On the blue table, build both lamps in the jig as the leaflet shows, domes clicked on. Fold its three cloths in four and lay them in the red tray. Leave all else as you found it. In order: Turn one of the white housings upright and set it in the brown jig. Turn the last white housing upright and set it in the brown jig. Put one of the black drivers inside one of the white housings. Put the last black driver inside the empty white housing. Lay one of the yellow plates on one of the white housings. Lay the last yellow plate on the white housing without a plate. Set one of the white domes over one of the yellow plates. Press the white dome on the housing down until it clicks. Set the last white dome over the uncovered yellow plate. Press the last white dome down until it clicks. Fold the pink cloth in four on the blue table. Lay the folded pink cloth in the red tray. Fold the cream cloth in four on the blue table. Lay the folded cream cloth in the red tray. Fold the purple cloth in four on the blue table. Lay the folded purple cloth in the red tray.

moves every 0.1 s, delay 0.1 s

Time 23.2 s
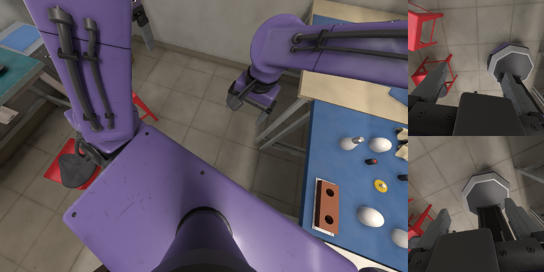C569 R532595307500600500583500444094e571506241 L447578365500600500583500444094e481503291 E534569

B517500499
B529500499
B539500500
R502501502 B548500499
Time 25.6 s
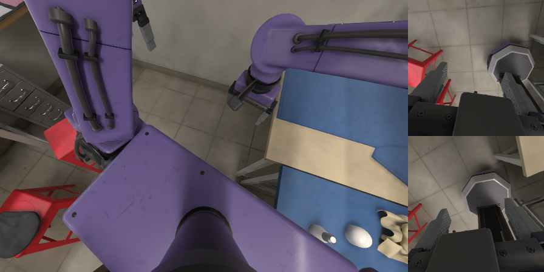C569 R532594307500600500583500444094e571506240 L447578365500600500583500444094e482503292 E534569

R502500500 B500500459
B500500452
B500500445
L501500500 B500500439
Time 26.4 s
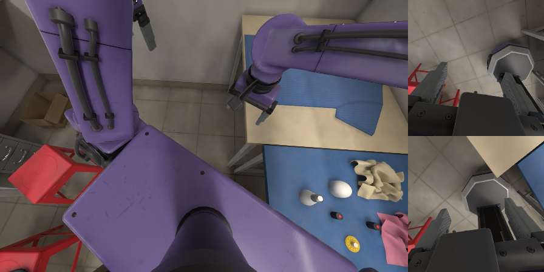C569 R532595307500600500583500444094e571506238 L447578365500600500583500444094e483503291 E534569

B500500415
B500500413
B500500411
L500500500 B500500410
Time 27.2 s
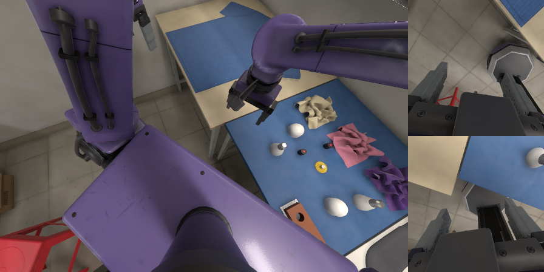C569 R532595307500600500583500444094e571506238 L447578365500600500583500444094e483503291 E534569

B500500415
B500500419
B500500423
B500500429
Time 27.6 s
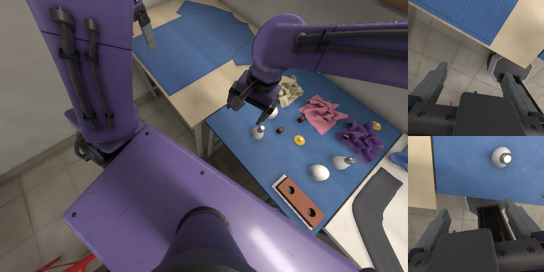C569 R532595307500600500583500444094e571506238 L447578365500600500583500444094e483503291 E534569

B500500434
B500500440
L499500499 B500500446
B500500453
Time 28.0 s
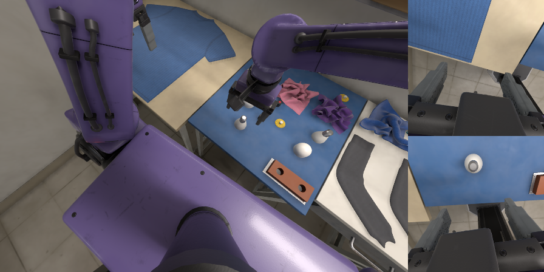C569 R532595307500600500583500444094e571506240 L447578365500600500583500444094e481503291 E534569

R499500500 B500500460
L499500500 B500500468
B500500476
L499500500 B500500485
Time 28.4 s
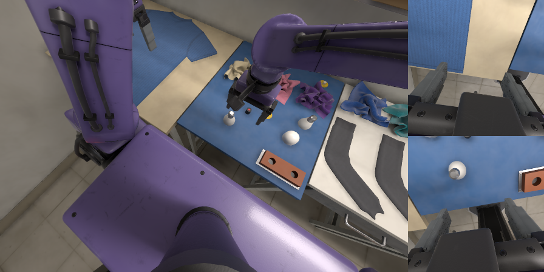C569 R532595307500600500583500444094e571506240 L447578365500600500583500444094e481503291 E534569

R499500500 L498500500 B500500493
hold
hold
hold
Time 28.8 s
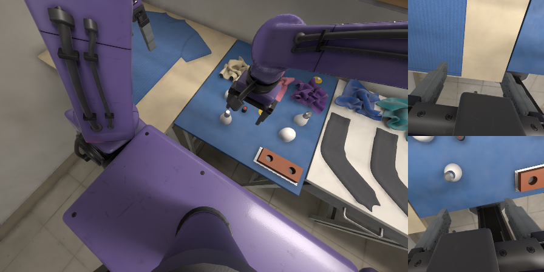C569 R532595307500600500583500444094e571506241 L447578365500600500583500444094e481503291 E534569

hold
hold
E486495
E458486
E424474
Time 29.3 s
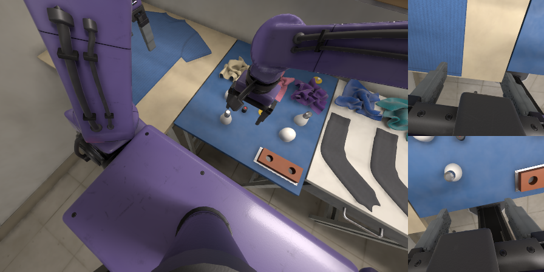C569 R530595307500600500584500446094e571506242 L444578364500600500584500446094e480503291 E533568

E397466
E387462
E399467
E430477
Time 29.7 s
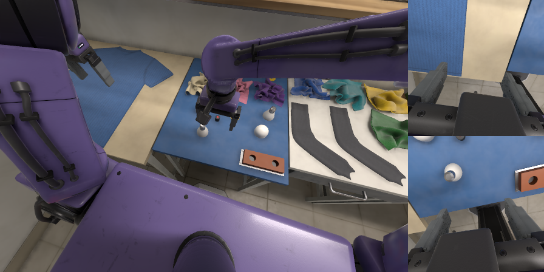C562 R501597311500600500598500482094e563508266 L400580330500600500598500482094e461505276 E511561

hold
hold
hold
hold
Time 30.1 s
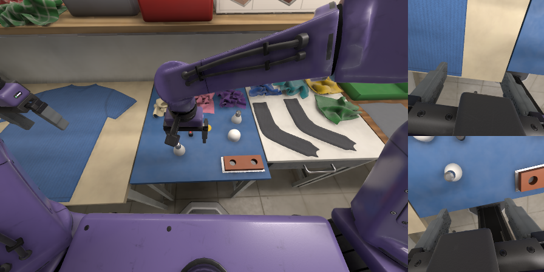C558 R487598309500600500600500500094e556509276 L384581309500600500600500500094e454506267 E500557

hold
hold
R499502501500500500466 L503501501500500498486
R498504502 L507503502500500495500
R496507503 L513505503500500491500
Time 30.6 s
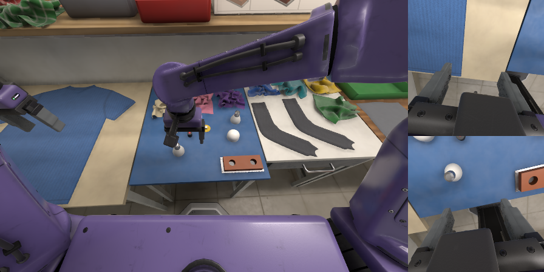C558 R487598309500600500600500500067e556509276 L384581309501600500600499500080e453506267 E500557

R494509504 L517506504500500488500
R492511505 L522508505500500485500
R491512506 L525509506500500483500
R491513506 L527509506500500482500
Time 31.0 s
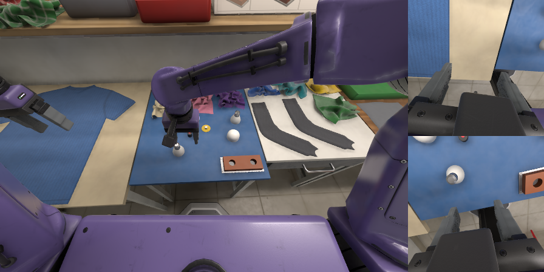C558 R484602311500600500600500500060e552511278 L391584311518598500598482500080e448504266 E500557

R491514507 L528509507500500481500e480498500
R490514507 L528509507500500481500e483501505
R491514507 L527509507500500481500e486504510
R491514507 L527509507500500481500e484503508
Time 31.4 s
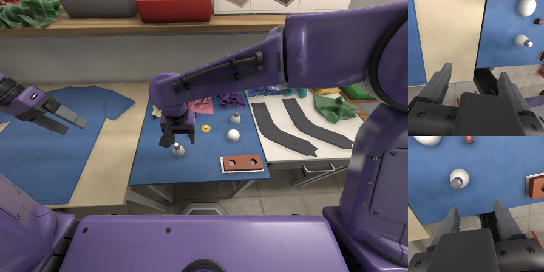C558 R481606313500600500600500500060e549513280 L400587313537593500593463500080e443504266 E500557

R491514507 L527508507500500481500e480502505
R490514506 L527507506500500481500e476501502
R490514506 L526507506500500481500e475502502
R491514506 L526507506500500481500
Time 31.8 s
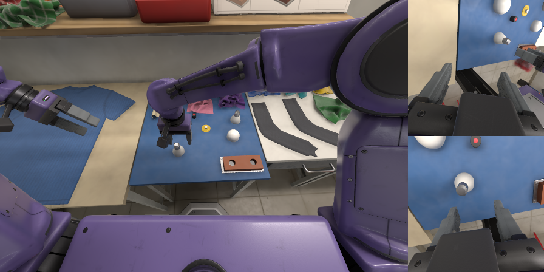C558 R477612315500600500600500500060e544517284 L411590316560580500580440500080e434505269 E500557

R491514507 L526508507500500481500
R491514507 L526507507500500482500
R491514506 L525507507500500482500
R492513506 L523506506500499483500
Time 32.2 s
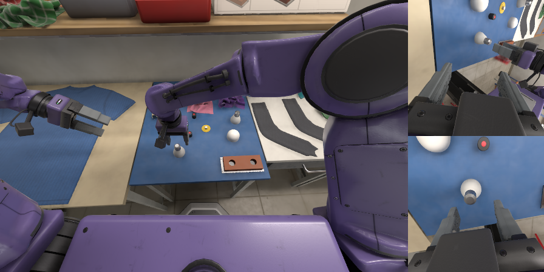C558 R474617318500600500600500500060e540521286 L420593318576565500565424500080e425507270 E500557

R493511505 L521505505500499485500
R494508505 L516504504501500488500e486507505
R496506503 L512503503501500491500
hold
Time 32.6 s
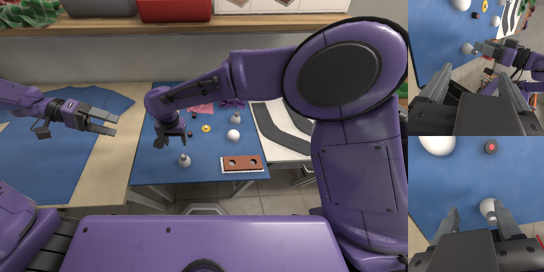C558 R472620319500600500600500501060e538523287 L426594320585553500553415500080e419509271 E500557

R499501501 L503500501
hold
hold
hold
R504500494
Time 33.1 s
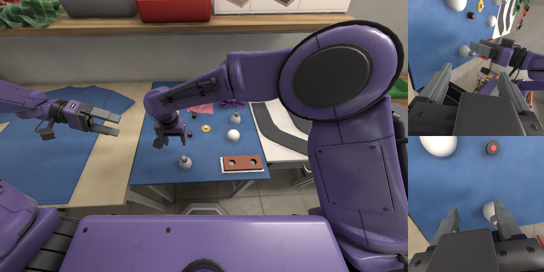C558 R471621320500600500600500500060e537524287 L427594320587550501550413500080e418510272 E500557

R508500488
R513499479
R516499473e514485490
R518500470e515484489
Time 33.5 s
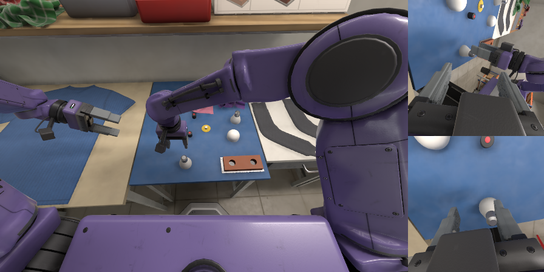C558 R474621315500600500600500500060e538521286 L427594320587550501550413500080e418510272 E500557

R518503471
R513512478
R508521487
R503525495
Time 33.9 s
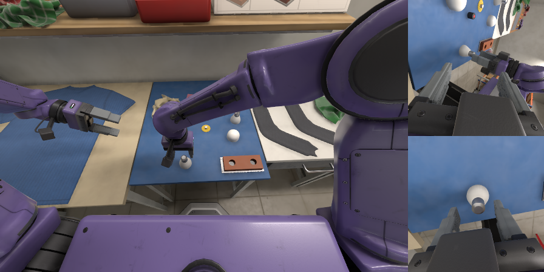C558 R480624306500600500600500500060e542517282 L427594320587550501550413500080e418510272 E500557

R501522499
R500513500
R500506500
hold
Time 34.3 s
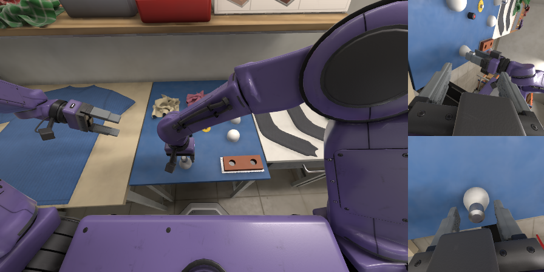C558 R480630305500600500600500500060e539519283 L427594320587550501550413500080e418510271 E500557

hold
hold
R500500500500500500496
hold
R501500499500500500496
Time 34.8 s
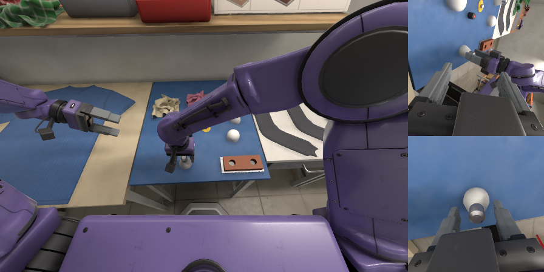C558 R480630305500600500600500500056e539519283 L427594320587550501550413500080e418510271 E500557

hold
R500500500500500500496
hold
R500499500500500500496
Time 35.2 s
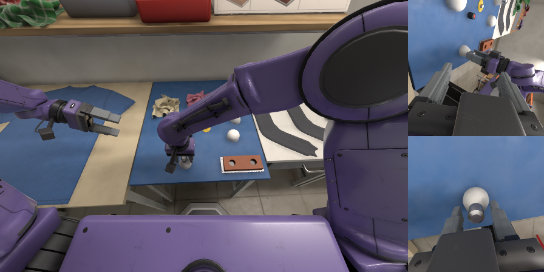C558 R480630305500600500600500500048e539519283 L427594320587550501550413500080e418510272 E500557

hold
R501500500500500500496
R500500500
R500500500500500500496
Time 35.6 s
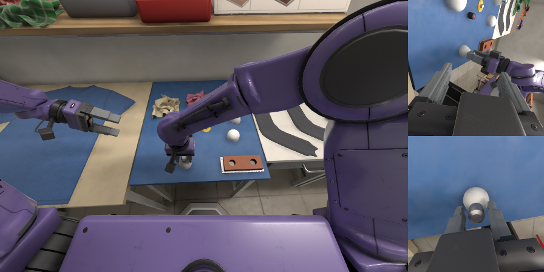C558 R480630305500600500600500500040e539519283 L427594320587550501550413500080e418510272 E500557

hold
R500500500500500500496
hold
R500500500500500500496
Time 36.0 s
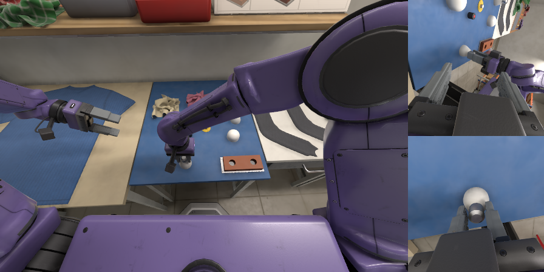C558 R480630305500600500600500500032e539519283 L427594320587550501550413500080e418510272 E500557

hold
R500500500500500500496
hold
R501500500500500500496
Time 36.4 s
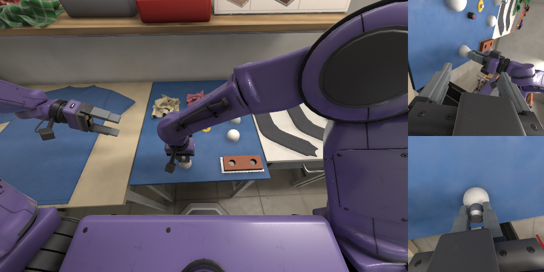C558 R480630305500600500600500500025e539519283 L427594320587550501550413500080e418510271 E500557

hold
R501500500500500500496
R500500500
R500500500500500500505
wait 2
Le509501507
Le526504520
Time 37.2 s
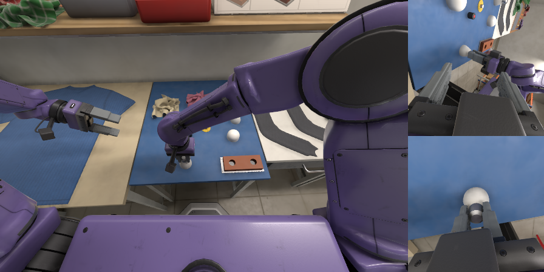C558 R480630305500600500600500500024e539519283 L427594320587550501550413500080e418510272 E500557

Le541509530
Le546514534
Le544519533
Le540521531
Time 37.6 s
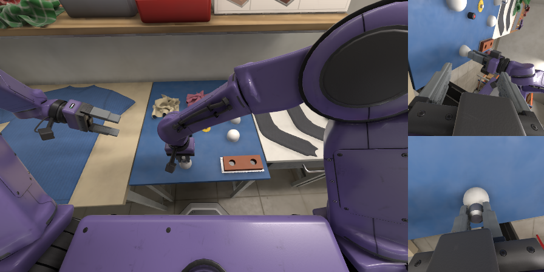C558 R480630305500600500600500500024e539519283 L427594320586550501550414500080e429512280 E500557

Le535523528
Le530524524
Le526524520
Le522523517
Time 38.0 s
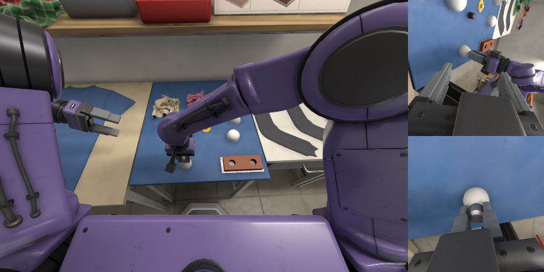C558 R480630305500600500600500500024e539519283 L427594320586550501550414500080e445522292 E500557

Le517519513
hold
hold
hold
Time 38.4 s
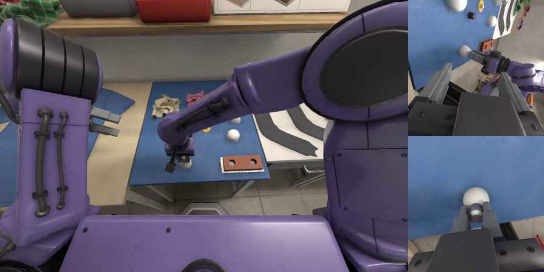C558 R480630305500600500600500500024e539519283 L427594320586550501550414500080e449527295 E500557

hold
R500493500 L503500500500500499500
R500485500 L507500500500500498500
R500475500500500501500 L511500500500500497500
R501469500500500502500e519488495 L515499499500500496500
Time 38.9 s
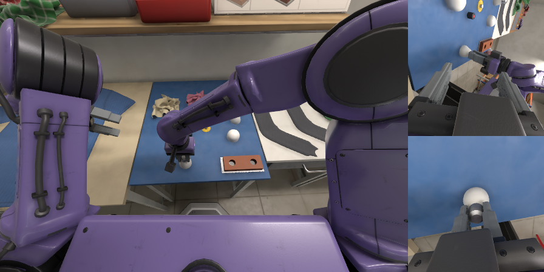C558 R480628305500600500600500501024e540518283 L428594320587549501549413500080e449527295 E500557

R503470501500500506500e528489497 L519499499500500495500e501491493
R505474504500500511500 L522499500500500495500e500489491
R507483506500500515500 L523499500500500494500e498488490
R508488506500500518500 L523499500500500494500e499490491
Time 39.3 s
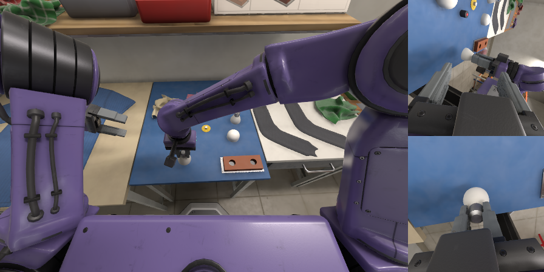C558 R481617306491600500600509501024e553513282 L435594320590544501544410500080e450524292 E500557

R508491506500500519500 L523499500500500494500e498490491
R508491506500500520500 L523499500500500494500e497491491
R508491507500500520500 L523499500500500494500e496490492
R509491507500500520500 L523499500500500494500e495491492
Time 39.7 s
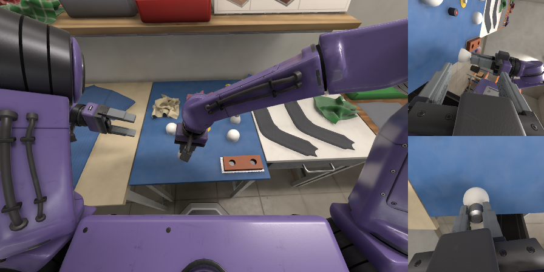C558 R484613308468595500595532500024e569515284 L443594320593537500537407500080e449520289 E500557

R509491507500500520500 L522499500500500494500e494491493
R509491506500500519500 L522499500500500494500e493492492
R509490506500500519500 L523500500500500494500e492492493
R509490507500500519500 L523499500500500494500e492493493
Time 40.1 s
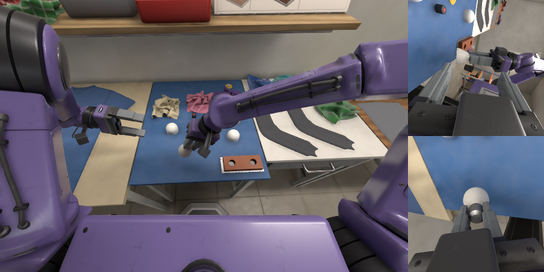C558 R487610311447585500585553501024e586522286 L451594320595530500530405500080e446517286 E500557

R509489507499500520500 L523499500500500494500
R509489506499500520500 L522499500500500494500
R509489506500500520500 L523500500500500494500
R510489506500500520500 L522500499500500494500
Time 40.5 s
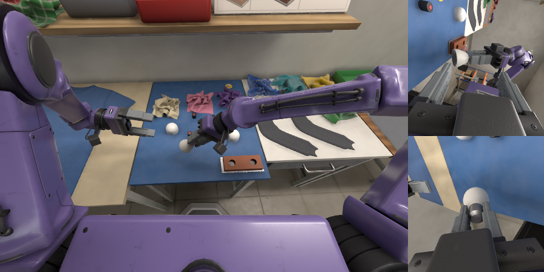C558 R490606313428569500569572500024e604536286 L459594320597523500523403500080e445516285 E500557

R510489507500500520500 L522499500500500494500
R510488507500500520500 L522499500500500494500
R510488507500500520500 L523499500500500494500e505501501
R511488506500500520500 L523499500500500494500
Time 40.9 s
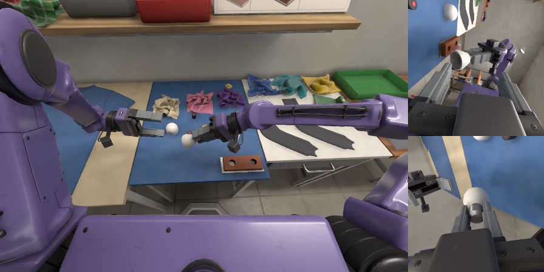C558 R494602315413550500550587500024e617554283 L467593320599515500515401500080e445516285 E500557

R512488507500500520500 L522499499499500494500
R512488507500500520500 L522499500499500494500
R512488507500500520500 L522500500500500494500
R511488506500500520500 L522500500500500494500
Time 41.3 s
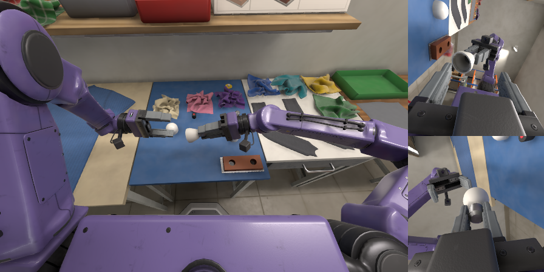C558 R497598317405531500531595500024e622567279 L474593320600509500509400501080e446517286 E500557

R511489506500500519500 L520500499500500495500
R510490505500500516500 L518499500500499495500
R508492505500500513500 L513499500
R505494503500500509500 L510499500500500497500e495500501
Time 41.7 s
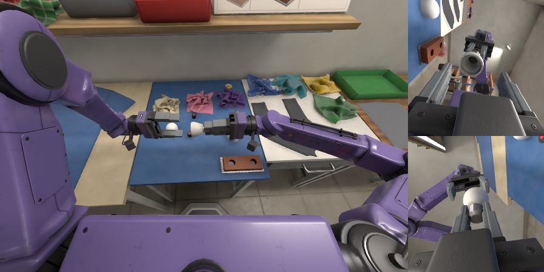C558 R501595320400509500509600500024e625578274 L481593320600502500502400500080e446518287 E500557

R503497502500500506500 L505500500
hold
hold
hold
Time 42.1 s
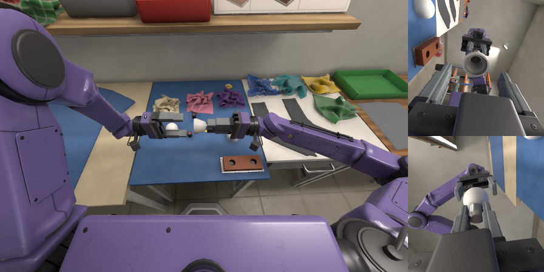C558 R503593321400500500500600500024e626581272 L484593320600500500500400500080e445518287 E500557

hold
L511500500
L523500500
L533500500
L533500500e509498496
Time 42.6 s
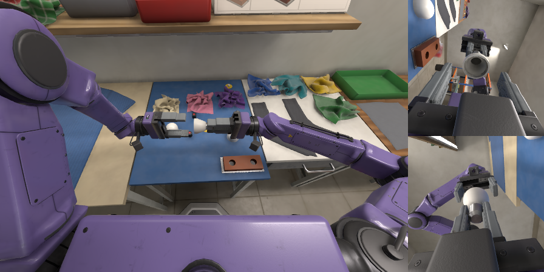C558 R503593321400500500500600500024e626581272 L487593320600500500500400500080e447518287 E500557

L523500500501499500500e504498497
Le500498498
hold
hold
